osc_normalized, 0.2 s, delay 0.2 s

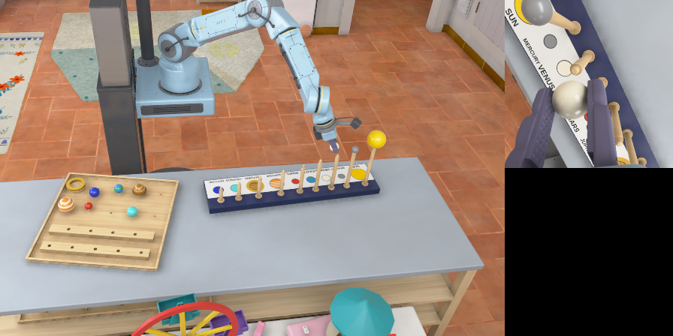R 529 -491 211, 42 -9 -90, -21 -98 1, 28. Camera 27 -1695 1199, 15 75 -65, 99 -15 5

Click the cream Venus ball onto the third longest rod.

[0.093, -0.022, -0.058, 0.000, 0.000, 0.000, 0.98]
